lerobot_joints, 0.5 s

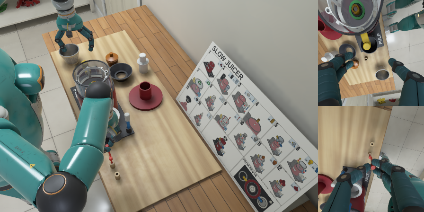R joints 77 90 -67 136 -82 83 49, 304 -283 173, -4 -1 -100, -97 -25 4, 2, tips 0 -9 146, 12 9 147, -12 11 147. L joints 99 62 -68 124 -75 91 -115, 346 127 252, 2 0 -100, -94 34 -2, 82, tips 0 50 146, 12 -49 147, -12 -49 147. Torso joints 484. Base. Camera 217 -823 1007, 28 56 -78, 89 -45 0
{"right_j1.pos": 76.9, "right_j2.pos": 90.3, "right_j3.pos": -66.6, "right_j4.pos": 135.6, "right_j5.pos": -82.3, "right_j6.pos": 83.2, "right_j7.pos": 48.8, "right_grip.pos": 1, "right_thumb_x.pos": 0.0, "right_thumb_y.pos": -8.7, "right_thumb_z.pos": 145.7, "right_index_x.pos": 11.5, "right_index_y.pos": 9.0, "right_index_z.pos": 146.9, "right_middle_x.pos": -11.5, "right_middle_y.pos": 11.2, "right_middle_z.pos": 147.0, "left_j1.pos": 98.9, "left_j2.pos": 62.0, "left_j3.pos": -68.1, "left_j4.pos": 124.2, "left_j5.pos": -75.4, "left_j6.pos": 91.2, "left_j7.pos": -115.2, "left_grip.pos": 65, "left_thumb_x.pos": 0.0, "left_thumb_y.pos": 50.1, "left_thumb_z.pos": 145.9, "left_index_x.pos": 11.5, "left_index_y.pos": -49.4, "left_index_z.pos": 146.7, "left_middle_x.pos": -11.5, "left_middle_y.pos": -49.5, "left_middle_z.pos": 146.9, "t1.pos": 483.5, "forward.pos": 0.0, "left.pos": 0.0, "turn_left.pos": 0.0}

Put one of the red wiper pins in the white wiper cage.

{"right_j1.pos": 91.8, "right_j2.pos": 72.3, "right_j3.pos": -62.8, "right_j4.pos": 133.2, "right_j5.pos": -71.9, "right_j6.pos": 92.8, "right_j7.pos": 67.9, "right_grip.pos": 0, "right_thumb_x.pos": 0.0, "right_thumb_y.pos": -6.1, "right_thumb_z.pos": 144.8, "right_index_x.pos": 11.5, "right_index_y.pos": 7.1, "right_index_z.pos": 146.1, "right_middle_x.pos": -11.5, "right_middle_y.pos": 9.9, "right_middle_z.pos": 146.5, "left_j1.pos": 93.5, "left_j2.pos": 74.9, "left_j3.pos": -70.9, "left_j4.pos": 129.6, "left_j5.pos": -78.1, "left_j6.pos": 86.7, "left_j7.pos": -103.9, "left_grip.pos": 65, "left_thumb_x.pos": 0.0, "left_thumb_y.pos": 49.8, "left_thumb_z.pos": 145.9, "left_index_x.pos": 11.5, "left_index_y.pos": -50.1, "left_index_z.pos": 147.1, "left_middle_x.pos": -11.5, "left_middle_y.pos": -49.3, "left_middle_z.pos": 147.0, "t1.pos": 483.2, "forward.pos": -0.1, "left.pos": 0.1, "turn_left.pos": 0.0}
